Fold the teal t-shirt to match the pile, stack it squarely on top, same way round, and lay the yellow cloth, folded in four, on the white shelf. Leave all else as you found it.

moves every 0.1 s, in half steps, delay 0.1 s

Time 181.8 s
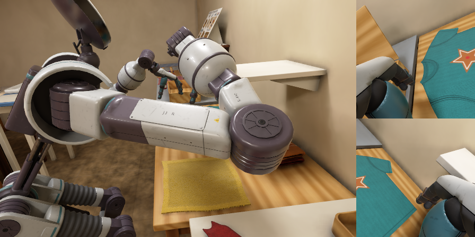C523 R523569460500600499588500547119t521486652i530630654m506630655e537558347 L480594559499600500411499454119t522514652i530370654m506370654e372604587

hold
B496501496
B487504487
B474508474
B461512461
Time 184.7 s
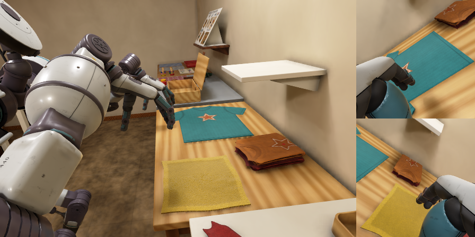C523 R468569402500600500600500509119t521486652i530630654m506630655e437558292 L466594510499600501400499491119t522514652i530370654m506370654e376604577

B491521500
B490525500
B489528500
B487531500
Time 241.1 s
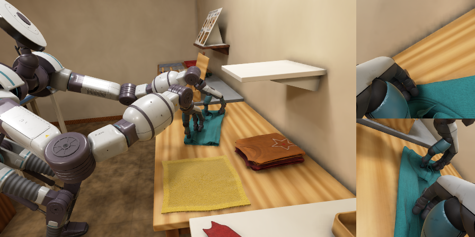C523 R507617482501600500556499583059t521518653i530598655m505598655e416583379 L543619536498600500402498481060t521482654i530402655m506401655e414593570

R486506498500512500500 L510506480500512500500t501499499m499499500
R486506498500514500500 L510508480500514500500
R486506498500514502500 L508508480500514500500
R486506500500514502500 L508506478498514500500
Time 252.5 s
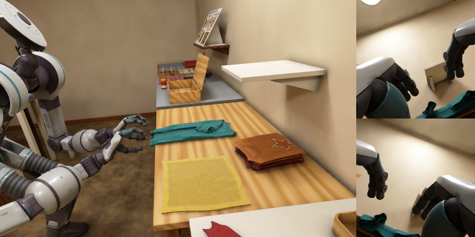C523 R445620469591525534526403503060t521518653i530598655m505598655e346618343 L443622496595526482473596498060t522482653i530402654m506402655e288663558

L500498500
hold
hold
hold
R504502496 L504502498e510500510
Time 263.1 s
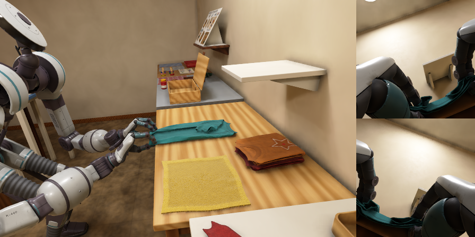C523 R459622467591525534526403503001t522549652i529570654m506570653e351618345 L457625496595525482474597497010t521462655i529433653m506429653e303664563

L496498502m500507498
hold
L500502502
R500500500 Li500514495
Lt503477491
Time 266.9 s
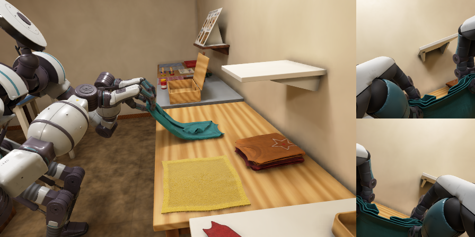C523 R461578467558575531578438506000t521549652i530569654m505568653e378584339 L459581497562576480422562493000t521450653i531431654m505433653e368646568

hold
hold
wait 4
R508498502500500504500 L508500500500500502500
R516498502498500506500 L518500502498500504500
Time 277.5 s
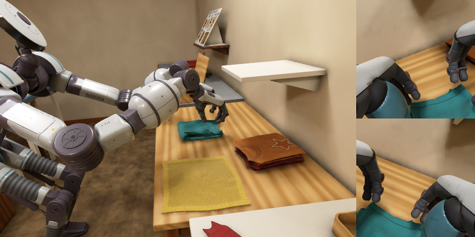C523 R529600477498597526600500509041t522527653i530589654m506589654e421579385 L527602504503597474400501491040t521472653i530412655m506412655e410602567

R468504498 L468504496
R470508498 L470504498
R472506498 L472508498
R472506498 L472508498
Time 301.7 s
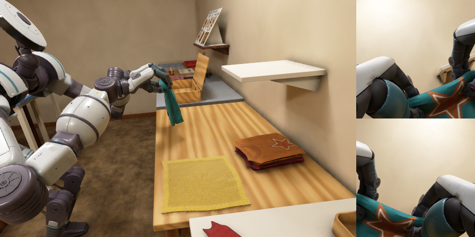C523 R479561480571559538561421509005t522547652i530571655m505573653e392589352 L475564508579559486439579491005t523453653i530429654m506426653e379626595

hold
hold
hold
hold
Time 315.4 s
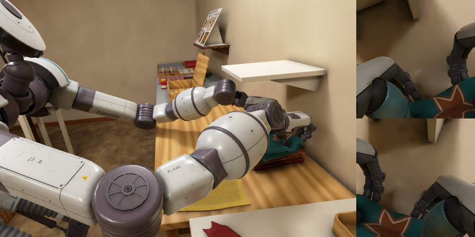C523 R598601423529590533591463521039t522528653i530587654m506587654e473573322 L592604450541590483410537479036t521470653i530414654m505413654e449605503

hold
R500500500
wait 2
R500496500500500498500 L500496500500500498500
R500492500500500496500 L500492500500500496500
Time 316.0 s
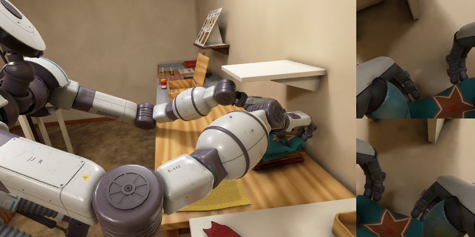C523 R598601423529590533591463521041t521527653i530588654m506588654e473573322 L592604450541590483410537479040t521472653i530411654m505411654e449605503

R498490500502500494500 L500490500502500496500e498496508
R498488500502500494500t500501500 L498488500502500494500
R500488498502500494500e498496490 L498486500502500494500
R500486500502500494500 L498490498502500494500
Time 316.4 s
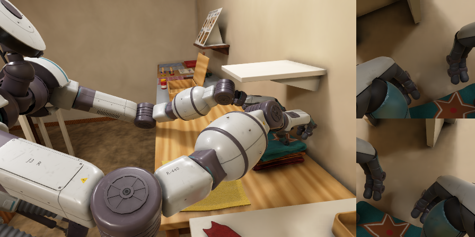C523 R598599423532588534589460521042t521526653i530588654m506588654e473574321 L593601450544588484411541480041t521472653i530411654m505411654e449605504

R498488500502500492500 L500488498502500492500
R498488500502500492500t500501500i500499500m500499500 L500488500500500492500t501497500i500501500m500502500
R500490498502500492500t500505500i500495500m500495500 L498488500500500492500t501494500i500504500m500505500
R500488500502500492500t500508500i500492500m500492500 L498488500502500492500t501491500i500508500m500508500
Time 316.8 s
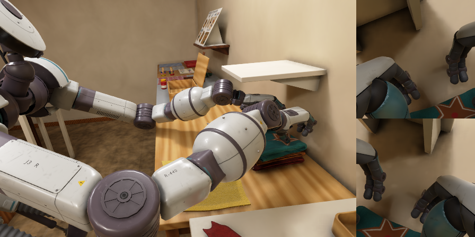C523 R598597423537586535587455520040t522528653i530588654m506588654e472574319 L592599450549586484413546480040t521472653i530411654m505412654e448606505

R498490500502500492500t500510500i500490500m500490500 L500490500502500494500t500489500i500510500m500510500
R500490500502500492500m500494500 L502492500502500494500t500495500i500510500m500505500
R502494498502500494500t500505499i500497499m500499499 L502494500502500492500t500497500i500504500m500505500
R502494500500498494500t500499500i500499500m500499500 L502494500m500501500
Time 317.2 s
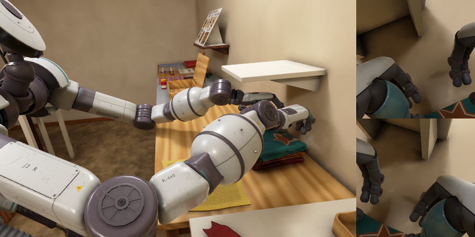C523 R598594423542583536584449519021t522537653i530578655m506578654e471576318 L593596450553584486416550481019t522461653i530422654m505421655e447607505

R504494500500498494500t500501500i500497500m500496500 L502494502502500494500t500495498i500502499m500503499
R504494500502500494500t500502501m500496501 L504494500502500494500t500499500i500501500m500502500
R504498500502500494500 L504498500500500494500t500499500m500501500
R504498502t500506498i500496499m500498499 L504496500500500494500t500493498i499504499m501502499
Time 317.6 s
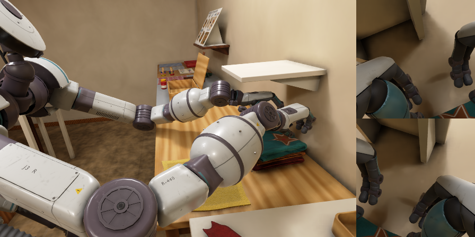C523 R599593423545581537582445519016t522539653i530575654m506576654e470578317 L593595450557581487418554482014t522458652i530424654m505424654e447608505

R504498500502500496500t501514496i499491498m500495498 L504498500t500501500i499500500m500501500
R502496500t499500500i500500501m500499500 L504496500500500496500t500499500i500501500m500501500
R500500500500500498500i500503501m500501501 Lt500495499i500503499m500502500
R500500500t499493502 Lt501487496i500509497m500504498
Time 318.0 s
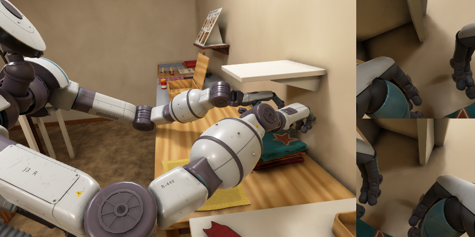C523 R600592423548579538580443519002t522548651i529569653m506572653e470579317 L594594450560579487420557482012t522457652i529425654m506425654e447608505

Lt500503501i500498501m500500501
Lt500502501i500499501m500501500
Lt499509503i500495502m500498501
R502504500 L500504500
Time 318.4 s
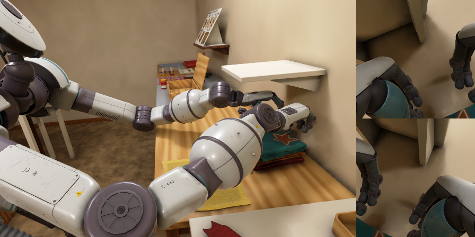C523 R600592423548579538580442519012t521542653i530574654m506574654e470579317 L594594450560579487420557482007t522454652i530427654m506427654e446609504

R502508500500502502500 L502508502500500502500
R502510500 L502510502500500504500
R502510500498500504500 L502510502500500504500
R504512500 L502512500
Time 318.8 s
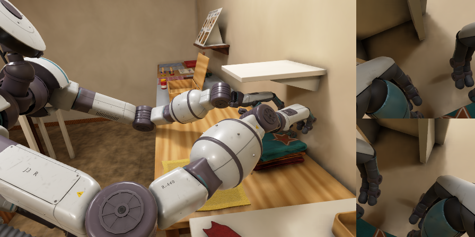C523 R600593423548579538580443518012t521542653i530574654m506574655e470580318 L595596450559580487419556482012t521458653i530426654m506426654e447608504

R504510500500500504500 L502512500500498504500
R502512498 L502512502
R502508498500500502500 L502508502498500502500e500494504
R502512500498500504500 L502510500498500504500
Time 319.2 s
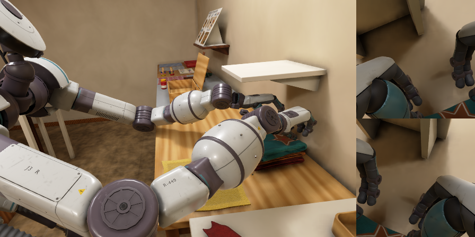C523 R601595423545581537582445519012t521542653i530574654m506574655e471579319 L595598451557581487418554481012t521458653i530426654m506426654e447609504

R502510502 L502510502
R502512500500500504500 L502514502500500504500
R504512498 L502512502
R504510500500500502500 L502508500500500502500
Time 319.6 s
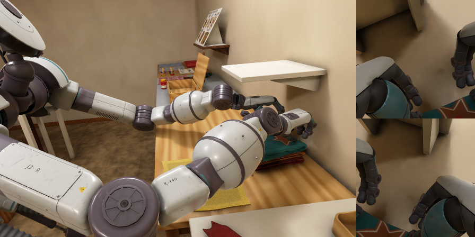C523 R601598423543582537583448519012t521542653i530574654m506574655e471579320 L595601451555582486417552480012t521458653i530426654m506426654e447608504

R502510500498500504500 L500510500500500504500
R502510500 L502510500498500504500
R502510500500502502500e504494502 L502512500498500504500
R502512500500502504500e504494502 L502512502
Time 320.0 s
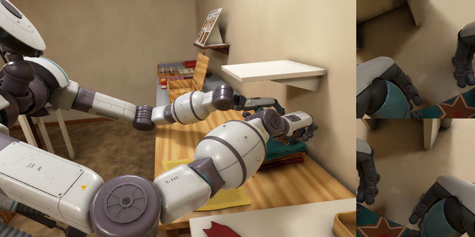C523 R602600423542584536584450520012t521542653i530574654m506574655e471578321 L596603451553584486416550480012t521458653i530426654m506426654e447608503

R504510500498500504500 L502510502500500502500
R502510502 L502510502500500504500
R502510502500500502500 L502510502
R502510500500500504500 L502508502500500502500
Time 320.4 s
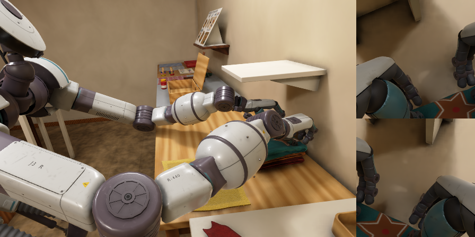C523 R602603423540585535585452520012t521542653i530574654m506574655e472577321 L596605451551585486415548480012t521458653i530426654m506426654e448608503

L500506500
Rt500499501
hold
Rt500498501
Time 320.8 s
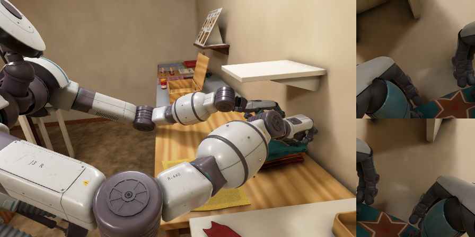C523 R602604423538585535586453520011t521542653i530574654m506574655e472577322 L596606452550585486414547480012t521458653i530426654m506426654e448608503

hold
hold
L502504500t500501500
Rt500497500
Lt500502500
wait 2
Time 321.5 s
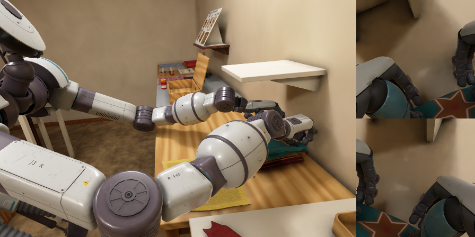C523 R602604423538585535586453520012t522542653i530574654m506574655e472577322 L596606452550585486414547480012t521458653i530426654m506426654e448608503

Rt500497501
Lt499502501
hold
Rt501497501
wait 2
R500502500
R500496500500500498500 L500494500500500498500
R500486500502500494500 L500486500500500496500
R498480500502500494500t500497501 L500480500502500494500
R496476500502500494500t500499500 L498476500502500494500
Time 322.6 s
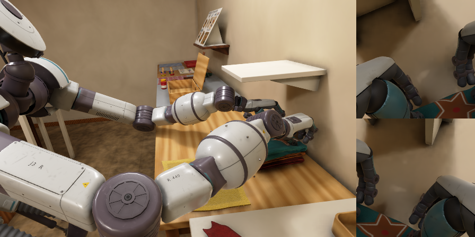C523 R602602423540584536585451519013t522540654i530574654m506574655e472577321 L596605452551585486415548480013t521459654i530426654m506426654e447608503

R496474500502500492500t499501500 L494474500502500492500t500499500
R494474498502500492500i500502500m500502500 L494474500500500492500t500500499i500498500m500498500
R494476498502500492500t500497499i500505500m500505500 L494476500500502492500t500504499i500495500m500494500e494498512
R492478498502500490500t500493499i500508500m500508500 L492476500502502492500t500508500i500492500m500491500
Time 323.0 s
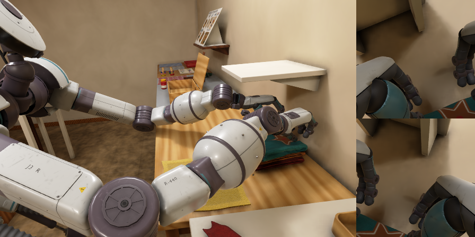C523 R601596423545581537582446519015t521540654i530575654m506575655e471578319 L595599451556581486418554481014t521459653i530425654m506425654e447608504

R490482500502500490500t500490499i500510500m500510500 L490482500502500492500t500511500i500490500m500490500
R488488498502500492500t500490500i500510500m500510500 L488486498502500492500t500510500i500490500m500491500
R482490496500502496500 L482488500
R472490494e490504478 L474490500500502498500
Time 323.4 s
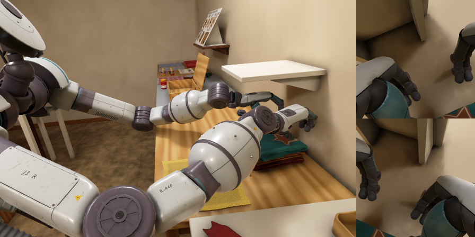C523 R599592422550578538579441518037t521530653i530587654m506587654e469581317 L593595451561578487421559482037t521471653i530413654m506413654e445609506

R458490492500502500500e486506470 L464492498500504500500
R450492486500504500500e480512462 L454492496
R440492484500504500500e476516458 L446490496
R434492482498504500500e474514456 L440494496502502502500
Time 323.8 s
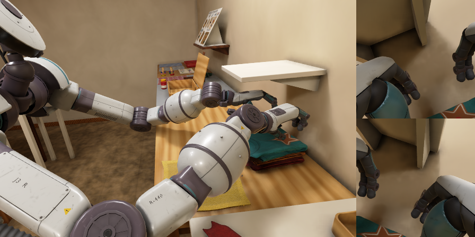C523 R590591420551578536579441516041t521528653i530589654m506589655e466583311 L584593451561578486421559483040t521472653i530411654m506412654e441612510

R428494482e472512454 L436494494502504502500
R424494480500504500500e470512454 L434494496500504500500
R426496478 L434496496500504500500
R430496480498504502500 L436498496e470510532
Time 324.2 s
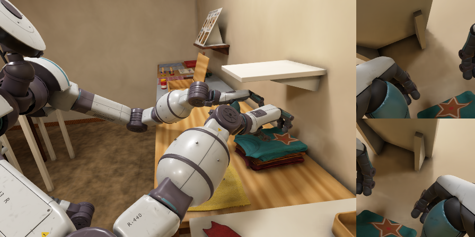C523 R574589415553578534579440513041t521528653i530589654m506589655e459587301 L570591450561578485421559486040t521472653i530411654m506412654e435616516

R436500484498504506500 L440500494500502506500e478502528
R442500486496504508500 L444500496502504510500
R446500486496504512500 L448500496502504514500
R450500486496504516500e494480478 L452500496500502516500
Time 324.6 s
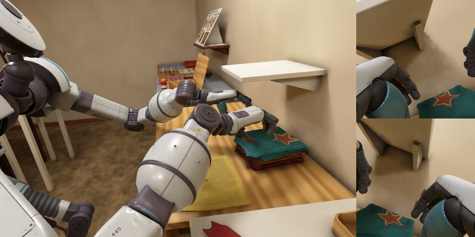C523 R560589411551580531582443512041t521528653i530589654m506589655e454588293 L557591449557581485418556488041t521473653i530411654m506412654e429617522

R452500488496504516500e496476480 L454500496500502516500
R454500488494504516500 L454500496502502516500
R456500488494502516500 L454500496502502516500
R458500488496502514500 L456502496500502516500
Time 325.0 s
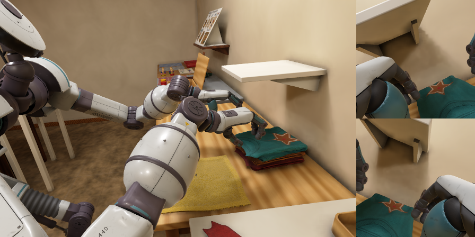C523 R550590409544586528587452511041t521528653i530589654m506589655e452584289 L548591448549586485413548489041t521473653i530411654m506412654e428616525

R460502488496504514500 L460504498500502514500
R462504490496504514500 L462502496502502514500
R466502492496504512500 L464502498502502514500
R468504492496502512500e500484492 L466502496500502512500e502490510
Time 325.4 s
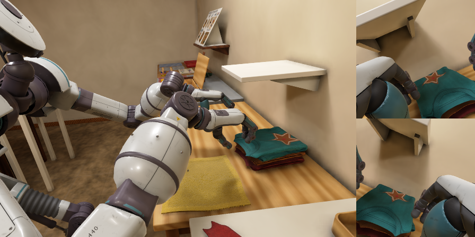C523 R540590406535591524592462510041t521528653i530589654m506589655e451582287 L537592447539591485408538491041t521473653i530411654m506412654e427615527

R470504492496502512500 L468504498500500512500
R472502492496502510500 L470504498500500510500
R476502492496502508500 L474504498500502510500
R480504494498502508500 L478504498502502508500
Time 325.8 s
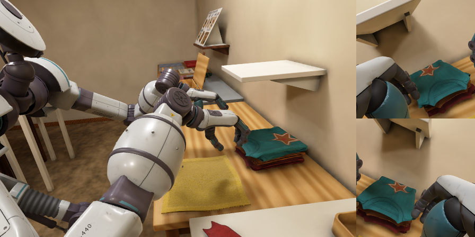C523 R534591404529593521594469509041t521528653i530589654m506589655e451580285 L531593447532593484405531491041t521473653i530411654m506412654e427613529

R488502496
L496500500500500502500
L500500500
hold
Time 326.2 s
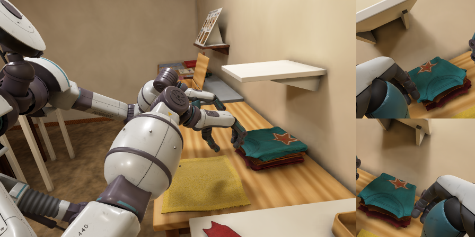C523 R531592403526594520596472508041t521528653i530589654m506589655e451580284 L527593447529595485404528492041t521473653i530411654m506412654e427613529

hold
hold
hold
L500498500
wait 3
B497498500
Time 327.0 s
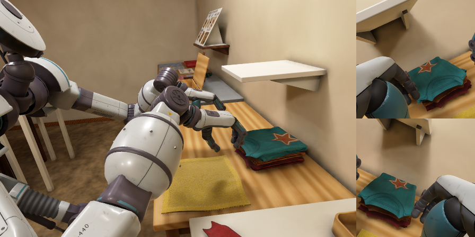C523 R531592403526594520596472509041t521528653i530589654m506589655e451580284 L527593447529595485404528492041t521473653i530411654m506412654e427613529

B489493500
B478485500
B467477500
B458472500
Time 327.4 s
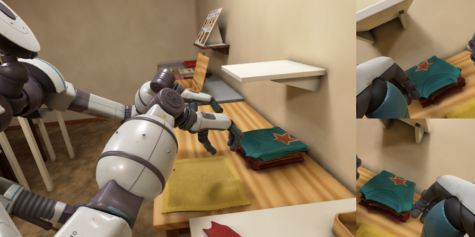C523 R526592399525595520596472509041t521528653i530589654m506589655e447580281 L522594443528595484404527492041t521473653i530411654m506412654e423613526

B454469500
B454468500
B457470501
B463475501
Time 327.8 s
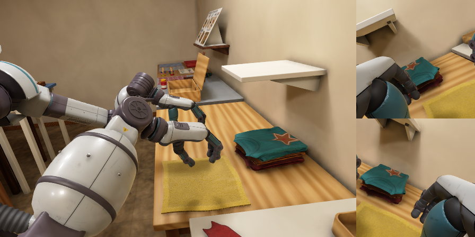C523 R506591383526594520596472509041t521528653i530589654m506589655e429580266 L503593427529595485404528492041t521473653i530411654m506412654e405613511

B472481500
B483489500
hold
hold
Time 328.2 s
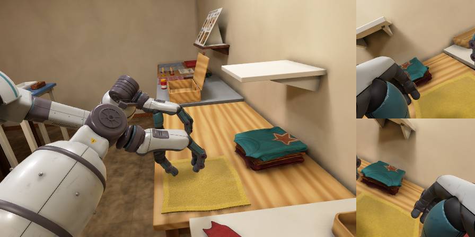C523 R496591375526594520595471509041t521528653i530589654m506589655e417580257 L492592418529595485404528492041t521473653i530411654m506412654e393613501

hold
hold
hold
hold
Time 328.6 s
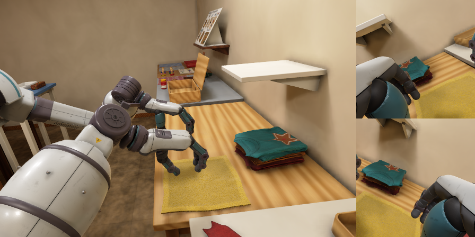C523 R497592376526594520596472509041t521528653i530589654m506589655e417580257 L494593420529595485404528492041t521473653i530411654m506412654e393613502

hold
hold
hold
hold
R500506500500500502500 L500506500500500502500
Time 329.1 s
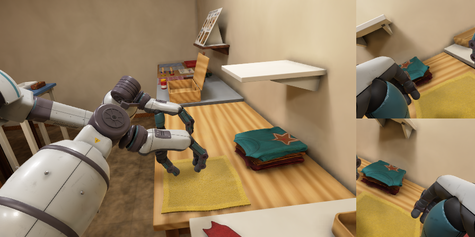C523 R497592376526594520596472509041t521528653i530589654m506589655e417580257 L493593419529595485404528492041t521473653i530411654m506412654e393613501

R502512500500500504500 L502514500500500504500
R504518500500500506500 L504520500500500506500
R504520500498500506500 L504520500500500506500
R504522500498500506500 L504522498498500506500
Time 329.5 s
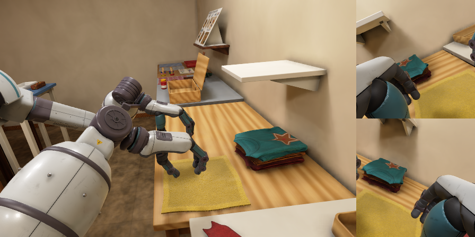C523 R497594376523595520596475509041t521528653i530589654m506589655e417580257 L494596419526595485404525492041t521473653i530411654m506412654e393613501

R504524500500500508500 L504524498498500508500
R504526500500500508500 L504528500500500508500
R504526500500500508500 L506528500500500508500
R504528500498500508500 L506528500500500508500
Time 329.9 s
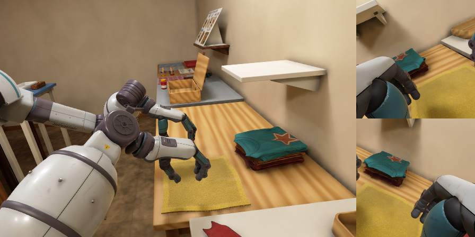C523 R498599376518596519598480509041t521528653i530589654m506589655e417582258 L494601419521597484402520492041t521473653i530411654m506412654e393615500

R506528500498500508500 L506528498500500508500
R506528500500500508500e502502504 L504528498498500508500
R504528500500500508500e502502504 L504528498498500508500
R504526500500500508500e504502506 L504526500500500508500
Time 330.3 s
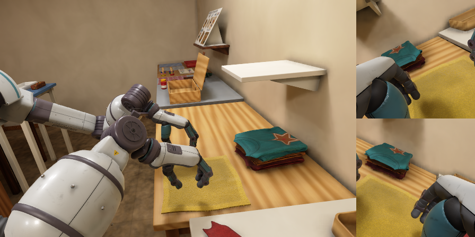C523 R499605376512598519599486509041t521528653i530589654m506589655e418583260 L495607419515598484401513491041t521473653i530411654m506412654e393616498

R504526500498500508500 L504526500500500508500
R504522500498500508500 L506524500500500506500
R504520500500502508500 L504522500500500506500
R502518500500502506500 L502518500500500506500
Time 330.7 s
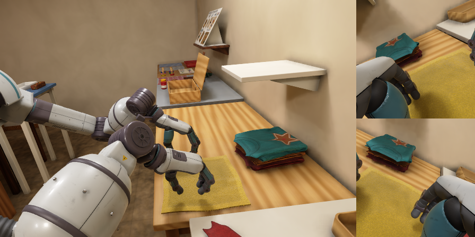C523 R499611376506598518599492509041t521528653i530589654m506589655e419584261 L496613419509598483401508491041t521473653i530411654m506412654e393617497

R502514500500500504500 L502514500500500504500
R502508500 L502508500
hold
hold
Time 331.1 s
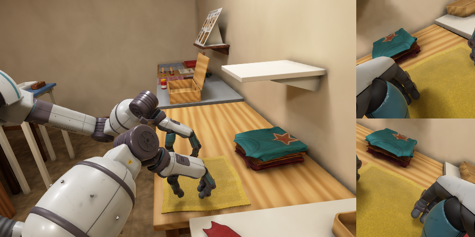C523 R500614376503598518600496509041t521528653i530589654m506589655e419585262 L496616419506598483400505491041t521473653i530411654m506412654e393618496

hold
R500504500 L500502498
R500508500 L500508498
R500512500 L500514500
R500514500 L500514500
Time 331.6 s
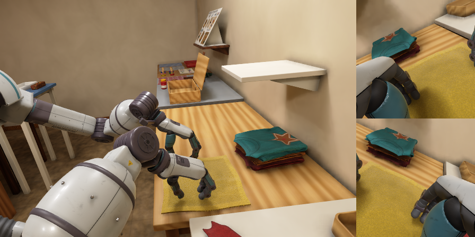C523 R500615376503598518600496509041t521528653i530589654m506589655e418585262 L496617419506598483400505491041t521473653i530411654m506412654e393618496

R500512502 L500510500
L500506500
R500504500 L500506500
R500504500
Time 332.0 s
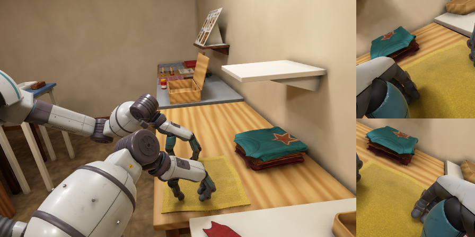C523 R500617376503598518600496509041t521528653i530589654m506589655e418587262 L496619419506598483400505491041t521473653i530411654m506412654e392619496

R500506500 L500504498
hold
R500504500
R500504502 Lt501501501m500499501
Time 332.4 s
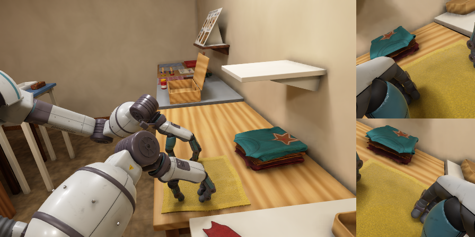C523 R500618376503598518600496509041t521528653i530589654m506589654e418587262 L496620418506598483400505491040t521472653i530411654m506412654e392619496

R500506502 L500504500
hold
hold
Lt501501500
Rt500499500
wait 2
R498504502 L500504502
R494504506t501499501 L496504504t501502500
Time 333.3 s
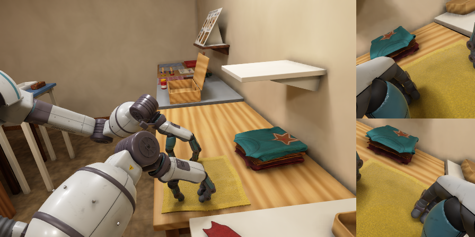C523 R500618376503598518600496509041t521528653i530589654m506589654e418587262 L496619419506598483400505491040t521472653i530411654m506411655e392619496

R492504510 L492504508
R490504512 L490506512
R488504514 L488506514
R486504516t500498500 L486506514
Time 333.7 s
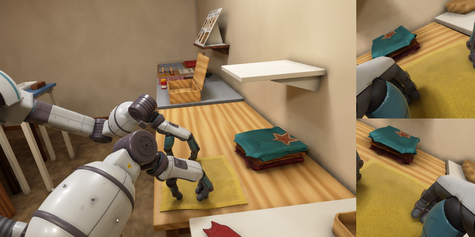C523 R498618377503598518600496509040t521528653i530589654m506589654e418588263 L495620420507598483401505491041t523473653i530411654m506411655e390620498

R486504516 L486508516t499502500
R484502516 L484508516m500500499
R484502516t501498500 L484508518t498502500
R484502518 L484508518
